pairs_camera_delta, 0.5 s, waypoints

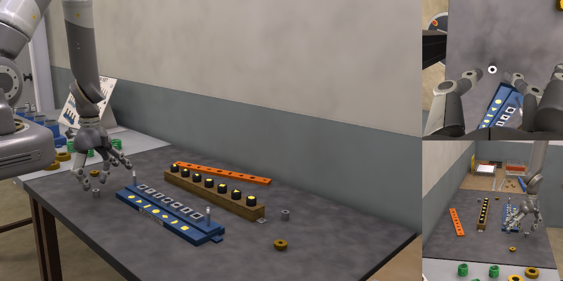R -362 123 1248, 0 96 28, 51 -24 82, 41, tips 0 -34 176, 30 125 157, 0 31 178, -30 125 157. Camera 1382, 0 -96 -29

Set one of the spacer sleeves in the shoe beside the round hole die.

position x=+0 y=+22 z=+7 rotation rx=+0.4 ry=-0.4 rz=-0.5 grip=+1 thumb thumb_x=+0 thumb_y=+2 thumb_z=+0 index index_x=+0 index_y=+0 index_z=+0 middle middle_x=+0 middle_y=-2 middle_z=+0 ring ring_x=+0 ring_y=+0 ring_z=+0
